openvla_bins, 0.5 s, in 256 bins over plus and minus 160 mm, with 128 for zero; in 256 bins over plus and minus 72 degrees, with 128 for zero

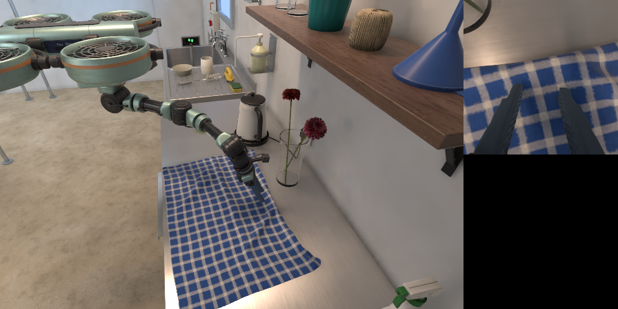R 112 152 1026, 44 72 53, -4 61 -79, 41. Camera 784, -1 -79 -61

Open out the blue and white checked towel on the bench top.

129 141 139 128 128 128 131
